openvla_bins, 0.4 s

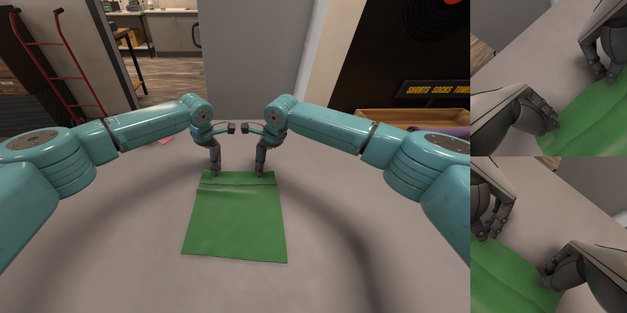R 79 49 599, -12 96 25, 4 -25 97, 1, tips 17 35 126, 21 51 126, 9 52 127. L -62 47 600, 8 96 25, -4 25 -97, 0, tips 16 -37 125, 22 -51 126, 3 -50 124. Base. Head 0 43. Camera 1283, 0 -73 -68

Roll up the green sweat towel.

128 118 122 155 130 127 0 128 128 128 128 128 128 128 128 128 128 118 122 153 127 127 0 128 128 128 128 128 128 128 128 128 128 128 128 128 128
